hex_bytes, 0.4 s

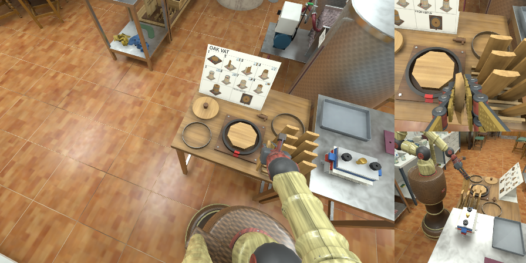R 308 735 287, 22 79 58, 96 -9 -25, 14. Base. Camera 1760, 0 90 44, 100 0 0

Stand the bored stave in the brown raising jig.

8177B080D7047B9930FF2800800800
